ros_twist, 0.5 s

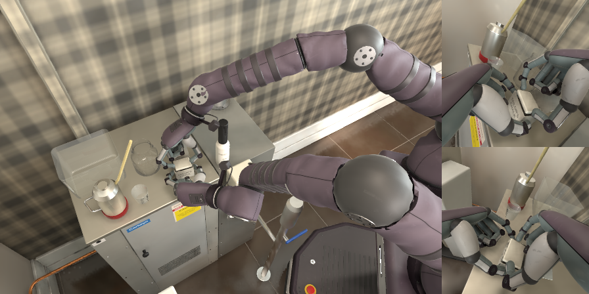R 746 -17 46, -15 21 -97, 82 57 -1, 26, tips 15 13 123, 15 72 123, 7 37 66, -9 37 58, -23 36 52. L 745 -10 31, 50 -72 -47, -82 -57 0, 34, tips 15 -6 140, 15 -73 141, 7 -36 71, -9 -33 63, -22 -33 56. Camera 518 435 800, 15 -58 -80, -97 -26 1

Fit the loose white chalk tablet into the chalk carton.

right_twist: {linear: {x: 0.001, y: 0.000, z: -0.002}, angular: {x: 0.00, y: 0.00, z: -0.01}}
right_gripper: {position: 0.011}
right_thumb: {thumb_x: 0.002, thumb_y: -0.002, thumb_z: 0.000}
right_index: {index_x: 0.000, index_y: 0.002, index_z: 0.001}
right_middle: {middle_x: 0.000, middle_y: 0.002, middle_z: -0.002}
right_ring: {ring_x: 0.000, ring_y: 0.000, ring_z: 0.000}
right_little: {little_x: 0.000, little_y: 0.000, little_z: 0.000}
left_twist: {linear: {x: 0.000, y: 0.000, z: 0.000}, angular: {x: 0.00, y: 0.00, z: 0.00}}
left_gripper: {position: 0.019}
left_thumb: {thumb_x: 0.000, thumb_y: 0.000, thumb_z: 0.000}
left_index: {index_x: 0.000, index_y: 0.000, index_z: 0.000}
left_middle: {middle_x: 0.000, middle_y: 0.000, middle_z: 0.000}
left_ring: {ring_x: 0.000, ring_y: 0.000, ring_z: 0.000}
left_little: {little_x: 0.000, little_y: 0.000, little_z: 0.000}
